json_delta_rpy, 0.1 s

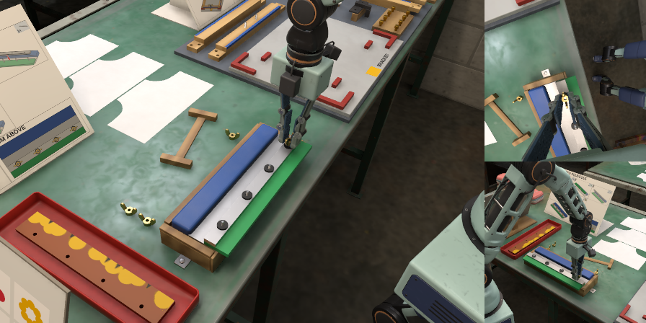R 451 17 915, 0 1 -100, -97 -25 0, 15. Base. Camera 12 571 1520, 51 -49 -70, -65 -75 5

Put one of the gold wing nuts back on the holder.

{"arm": {"rotation": {"roll": -0.1, "pitch": 0.0, "yaw": -12.1}, "grip": 0.00}}
